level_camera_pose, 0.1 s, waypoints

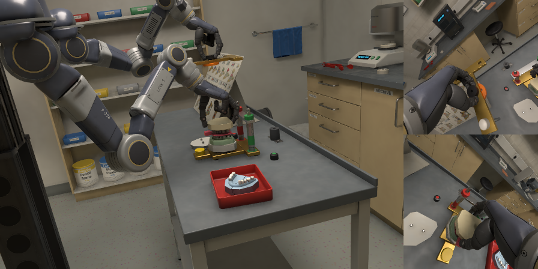R 15 282 975, 0 100 0, 99 0 16, 71, tips 15 4 125, 24 90 125, 6 90 126, -10 43 56, -22 42 51. L 16 100 1176, 0 100 0, -98 0 -19, 23, tips 15 -25 125, 24 -64 125, 6 -64 125, -10 -43 56, -22 -42 51. Base. Camera 393, -4 31 95, 99 13 0
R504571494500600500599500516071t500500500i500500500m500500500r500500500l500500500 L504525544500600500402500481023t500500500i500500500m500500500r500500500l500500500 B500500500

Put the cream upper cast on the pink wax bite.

R504569494500600500599500517075t500497500i500503500m500503500r500499500 L504525544500600500402500481009t502481495i498511496m500509496l501501501
